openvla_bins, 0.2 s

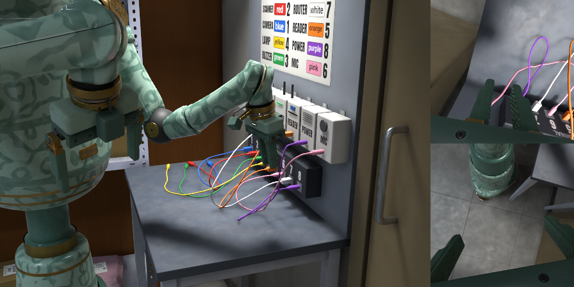R -172 34 668, -10 79 60, 71 -36 60, 110. L 133 44 1095, 19 91 37, -42 -27 87, 23. Base. Camera 1394, -2 -95 -30

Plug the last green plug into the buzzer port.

128 128 128 128 128 128 255 88 149 140 128 115 121 54 128 128 128
